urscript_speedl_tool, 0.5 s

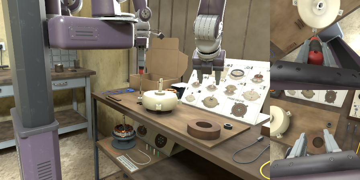R 268 132 704, 31 76 57, 89 -2 -46, 46. L 35 108 971, -1 100 -1, -16 -1 -99, 32. Base. Camera 352, 0 24 97, 100 -1 0

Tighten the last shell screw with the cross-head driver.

speedl(in_tool([0.000, 0.000, 0.000, 0.00, 0.00, 0.00]), a=5) # right
rq_move(130) # right
speedl(in_tool([-0.002, -0.002, 0.021, 0.00, 0.00, 0.00]), a=5) # left
rq_move(194) # left
set_base([0.000, 0.000, 0.000])
